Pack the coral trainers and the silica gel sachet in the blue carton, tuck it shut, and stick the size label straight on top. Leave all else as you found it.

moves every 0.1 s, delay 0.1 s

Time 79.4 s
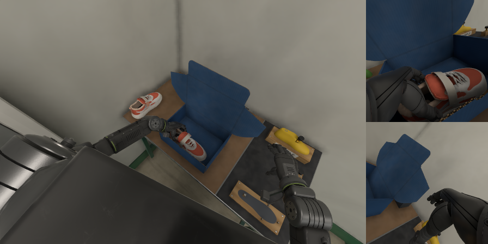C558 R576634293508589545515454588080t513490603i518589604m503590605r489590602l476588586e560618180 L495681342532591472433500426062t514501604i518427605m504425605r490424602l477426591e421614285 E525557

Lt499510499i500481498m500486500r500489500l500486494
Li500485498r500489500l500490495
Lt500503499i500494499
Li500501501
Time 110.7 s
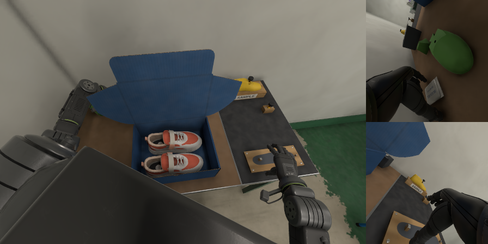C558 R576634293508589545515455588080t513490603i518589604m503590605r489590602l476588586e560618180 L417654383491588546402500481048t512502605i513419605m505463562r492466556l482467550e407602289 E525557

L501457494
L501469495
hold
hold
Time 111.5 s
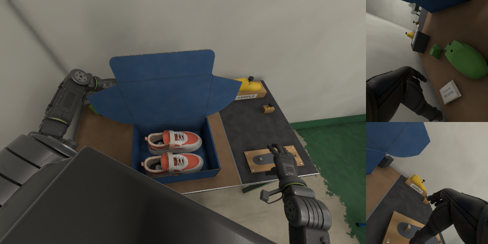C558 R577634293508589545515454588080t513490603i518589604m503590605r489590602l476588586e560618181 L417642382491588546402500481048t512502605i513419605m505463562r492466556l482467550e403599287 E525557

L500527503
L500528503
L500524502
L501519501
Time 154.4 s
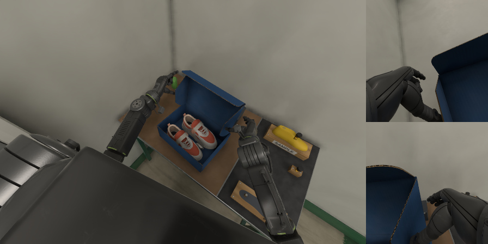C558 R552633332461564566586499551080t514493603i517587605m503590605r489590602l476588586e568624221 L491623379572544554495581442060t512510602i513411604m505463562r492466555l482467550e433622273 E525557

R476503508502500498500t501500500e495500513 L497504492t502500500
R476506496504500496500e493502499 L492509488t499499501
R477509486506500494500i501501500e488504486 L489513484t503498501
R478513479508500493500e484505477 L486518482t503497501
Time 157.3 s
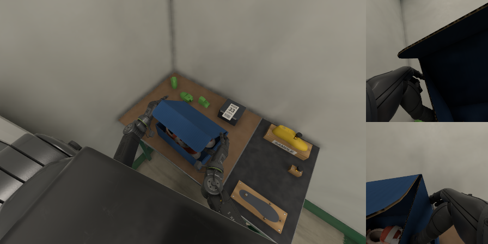C558 R531651320477550584580461545080t513494603i518589604m504589605r489590602l476588586e554626207 L478649366572544554495581441057t514507602i513411604m505463562r492466555l482467550e442626261 E525557

Lt502500500
Ri499495501 Lt501500500
hold
hold
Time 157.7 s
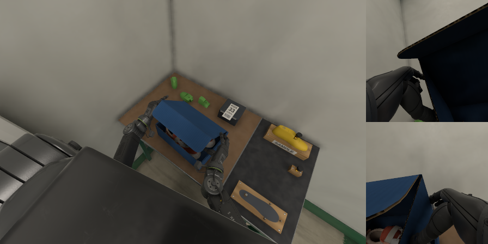C558 R531651320477550584580461545080t513494603i517588604m504590605r489590602l476588586e554626207 L478649366572544554495581441058t515507602i513411604m505463562r492466555l482467550e442626261 E525557

Ri500495501 Lt502500501
Rm500499500
Ri499494501
Ri499493502
Ri499493502 Lt500499500
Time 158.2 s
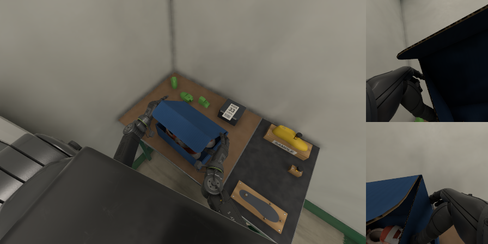C558 R531652320477550584580461545080t513494603i518586605m504590605r489590602l476588586e554626207 L478649366572544554495581441058t515508603i513411604m505463562r492466555l482467550e442625261 E525557

Ri499492502 Lt502499500
Ri499492502 Lt501499500
Ri499492502 Lt502499500
Lt500499500
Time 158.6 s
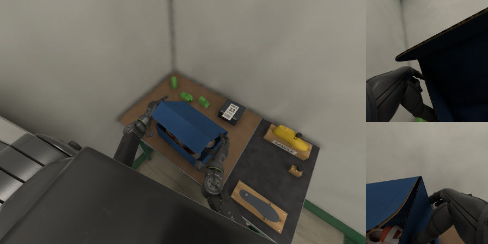C558 R531652320477550584580461545080t513494603i517584605m504590605r489590602l476588586e554626207 L478649366572544554495581441058t515508603i513411604m505463562r492466555l482467550e442625261 E525557

Ri500493501 Lt501499500
Lt500499500
Lt502499500
hold
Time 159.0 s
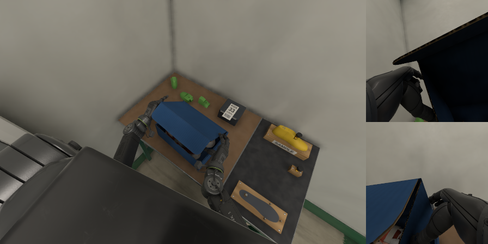C558 R531652320477550584580461545079t513494603i517581606m504590605r489590602l476588586e554626207 L478649366572544554495581441058t514507603i513411604m505463562r492466555l482467550e442625261 E525557

hold
Lt501500500
Lt500499500
Lt502500500
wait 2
Lt501499500
Lt498499500
Lt502500500
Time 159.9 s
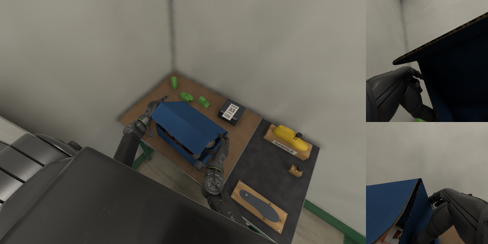C558 R531652320477550584580461545079t513494603i517581606m504590605r489590602l476588586e554626207 L478649366572544554495581441058t515507603i513411604m505463562r492466555l482467550e442625261 E525557

Lt502500500
Lt502500500
hold
hold
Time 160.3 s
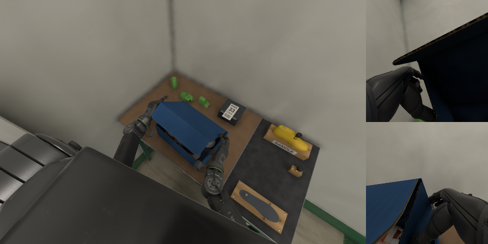C558 R531652320477550584580461545079t513494603i517581606m504590605r489590602l476588586e554626207 L478649366572544554495581441058t514507602i513411604m505463562r492466555l482467550e442625261 E525557

Lt498499500
Lt502500500
hold
Lt502500500
Ri499495501
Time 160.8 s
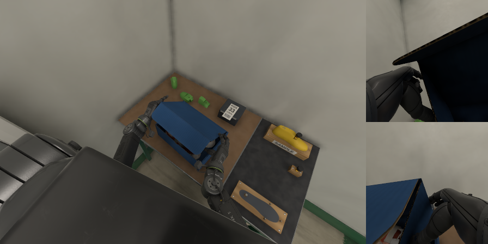C558 R531652320477550584580461545079t513494603i517581606m504590605r489590602l476588586e554626207 L478649366572544554495581441058t514507602i513411604m505463562r492466555l482467550e442625261 E525557

Lt499499500
Lt502500500
hold
Lt502500500
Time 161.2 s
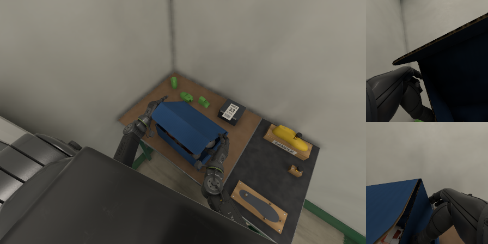C558 R531652320477550584580461545079t513494603i517581606m504590605r489590602l476588586e554626207 L478649366572544554495581441058t514507602i513411604m505463562r492466555l482467550e442625261 E525557

Ri500496501
Lt499499500
Lt502499500
hold
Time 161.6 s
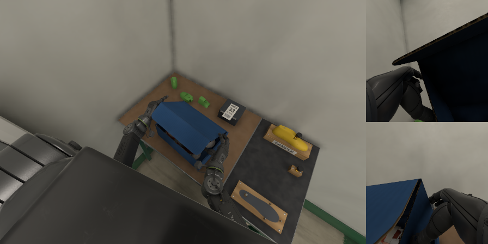C558 R531652320477550584580461545079t513494603i517581606m504590605r489590602l476588586e554626207 L478649366572544554495581441058t513507602i513411604m505463562r492466555l482467550e442625261 E525557

Ri500497500 Lt502500500
hold
Ri499498500 Lt499499500
Lt503500501
Lt502500500
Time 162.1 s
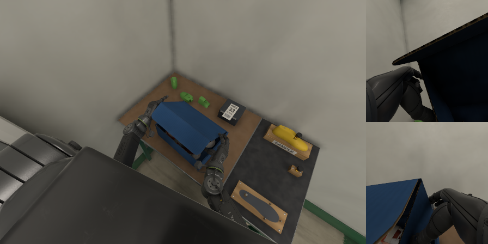C558 R531652320477550584580461545079t513494603i517581606m504590605r489590602l476588586e554626207 L478649366572544554495581441057t513507602i513411604m505463562r492466555l482467550e442625261 E525557

Rt501500500
Lt500499500
Lt502500500
Lt501500500
Ri500497501
Lt500500501
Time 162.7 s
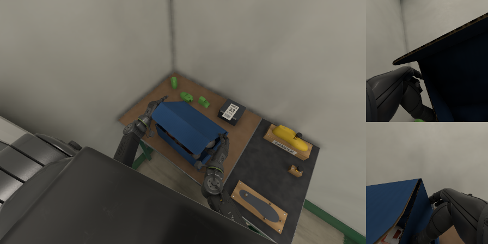C558 R531652320477550584580461545079t513494603i517581606m504590605r489590602l476588586e554626207 L478649366572544554495581441058t514507603i513411604m505463562r492466555l482467550e442625261 E525557

Lt502500500
hold
Lt501500500
Ri500498500 Lt498499500
Lt501500500
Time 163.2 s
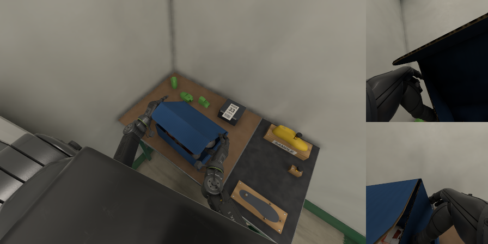C558 R531652320477550584580461545079t513494603i517581606m504590605r489590602l476588586e554626207 L478649366572544554495581441058t515507603i513411604m505463562r492466555l482467550e442625261 E525557

Ri500499500 Lt501500500
Lt501500500
Lt499499500
Lt503500500
Lt503500500
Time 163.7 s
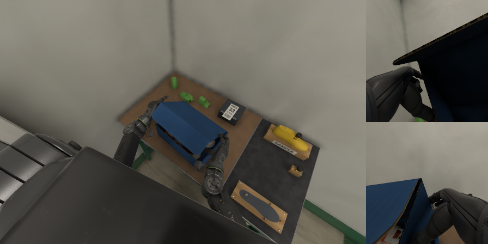C558 R531652320477550584580461545079t513494603i518582606m504590605r489590602l476588586e554626207 L478649366572544554495581441057t513507603i513411604m505463562r492466555l482467550e442625261 E525557

Lt502500500
hold
Lt498500500
Lt502500500
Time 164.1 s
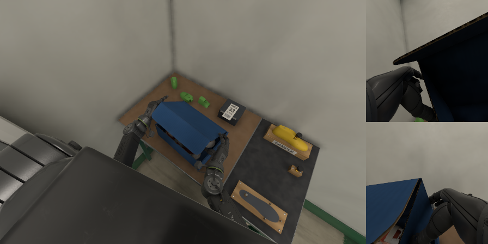C558 R531652320477550584580461545079t513494603i518582606m504590605r489590602l476588586e554626207 L478649366572544554495581441057t514507603i513411604m505463562r492466555l482467550e442625261 E525557

hold
hold
Rt502500500 Lt501500500
Ri499498500 Lt500499500i500503501
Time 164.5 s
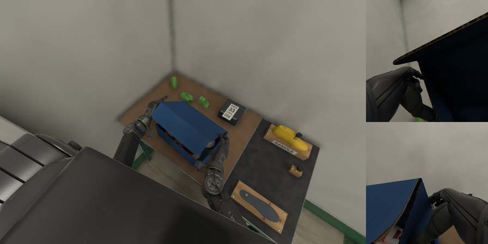C558 R531652320477550584580461545079t513494603i518582606m504590605r489590602l476588586e554626207 L478649366572544554495581441057t515507603i513411604m505463562r492466555l482467550e442625261 E525557

R506498493 L492496503t499495503i500505502
R515496485 L480490509t502495503
R522492476t501500500i499498501 L471481516t502496502
R525488470 L470470521t503498500e472492517
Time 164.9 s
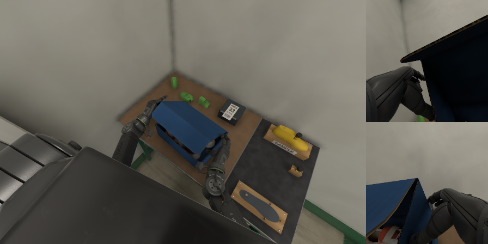C558 R533651319477550583580461545079t515494603i517581606m504590605r489590602l476588586e555626204 L475648367572544554495581441052t514504605i513415605m505463562r492466555l482467550e440625262 E525557

R525485471499499498500t499498501i501506499 L474460520501501501500t499501500e468490515
R524484476497496496500t498497501i501508498 L480451515501502501500t497503499e464488511
R520488488495493493500t498496500i501508498 L488445505502503502500t497503499e462486503
R517496501492490490500 L496440493502505504500t498502499e459483496
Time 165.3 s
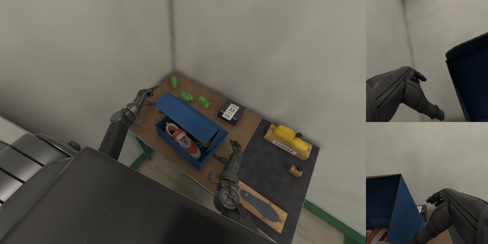C558 R543646309476553581578460549080t514491604i517587605m504589605r489590602l476588586e566622193 L465633375572544553493581442051t514503605i513416605m505463562r492466555l482467550e426621267 E525557

R514503512490488487500 L506440483503506505500e458481493
R514506517489487486500 L514442476504508506500e458478494
R514507519489487486500 L524449471506509507500e461477496
R514508520489487486500 L533457467506510508500
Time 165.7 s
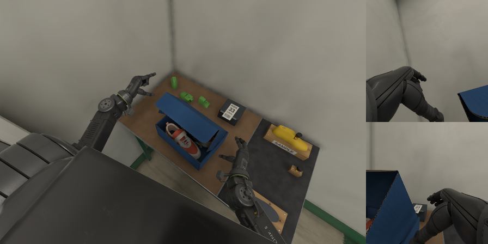C558 R547647312475564573565456562080t513489603i518589604m504589605r489590602l476588586e575620198 L466615371573547550485582444053t513505604i513416605m505463562r492466555l482467550e414615265 E525557

R515509520489487486500 L542469463507511509500
R515509520488487487500 L547480460507511509500
R515509519488487487500 L549491459507510509500
R514509519488487486500 L549498458507508509500e480477516
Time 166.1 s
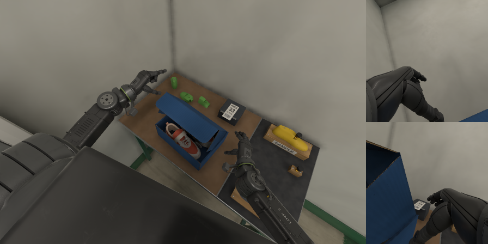C558 R552651319476577559547456576080t513489603i518589604m504589605r489590602l476588586e586617209 L479603359573552545470583453053t513505604i513416605m505463562r492466555l482467550e403607266 E525557

R513509519488487486500 L548502456506507509500
R511510519488487486500 L546504453506507509500
R510510519488487486500 L541503449505506508500
R509510518488487486500 L535501447505504508500
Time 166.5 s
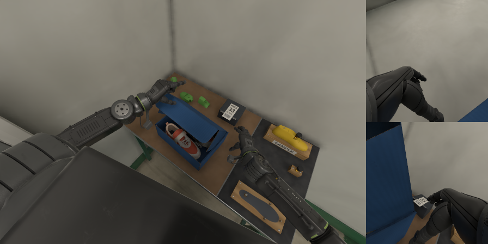C558 R556656326483589542525462589080t513489603i518589604m504589605r489590602l476588586e597608225 L498604342571557543456582464053t513505604i513416605m505463562r492466555l482467550e393593279 E525557

R508510517489487486500 L524500457503502507500
R506510516489487486500 L512500475
R503513514490489488500 L504500489501501502500
R499518511491491490500
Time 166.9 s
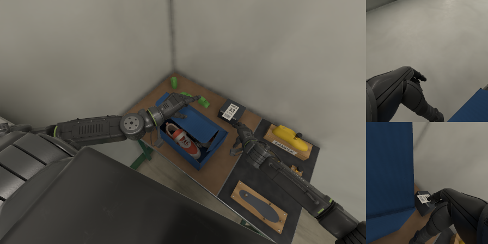C558 R559660332493596528504472596080t513489603i518589604m504589605r489590602l476588586e599602237 L506604329567560543450580467053t513505604i513416605m505463562r492466555l482467550e392586286 E525557

R494523507494494493500e490498523
R490527504e485506515
R491522502
R495513499
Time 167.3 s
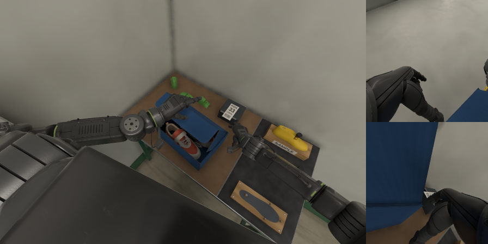C558 R558669335499598521496479598080t513489603i518589604m504589605r489590602l476588586e595603243 L506604329568560543449580468053t513505604i513416605m505463562r492466555l482467550e392586286 E525557

hold
hold
R500500499
hold
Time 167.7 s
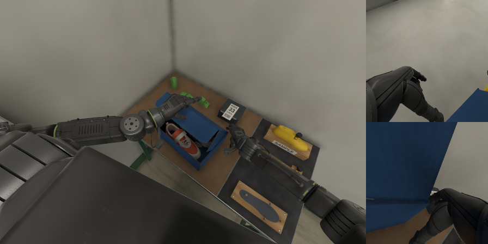C558 R557671335499598521496479598080t513489603i518589604m504589605r489590602l476588586e594603243 L506604329568560543449580468053t513505604i513416605m505463562r492466555l482467550e392586286 E525557

Lm500500501
Lt500502500i501499500m499499512r500500503l501500502
Lt500504499i503497499m498489529r499498524l502503512
Lt500505499i504495499m498463540r496475544l499490534
Li504496499m499454531r497451543l494463539
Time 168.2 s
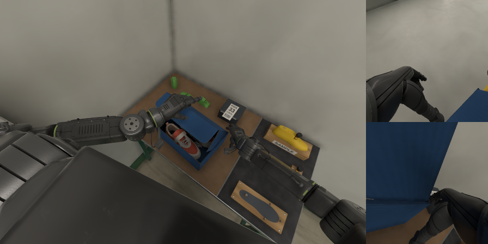C558 R557671335499598521496479598080t513489603i518589604m504589605r489590602l476588586e594603243 L506604329568560543449580468058t513508604i515415605m504460583r492468569l483470557e392586286 E525557

Lm500459514r499450524l492446524
Lm500479501r501465504l495457505
Lm500490500r501484498l499478495
Lm500495500l501492496
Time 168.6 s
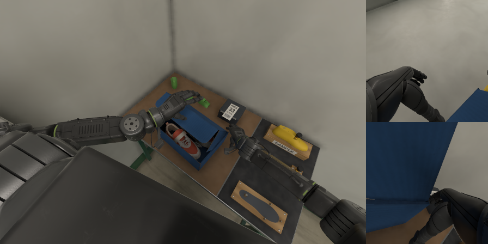C558 R557671335499598521496479598080t513489603i518589604m504589605r489590602l476588586e594603243 L506604329568560543449580468081t513510603i518411604m503414605r490415603l476419589e392586286 E525557

R498500498 L500505498500500501500l501495498
R495501496 L500515498499500502500
R493503495 L499524497498500503500
R492504495 L499528497498500503500l500499500
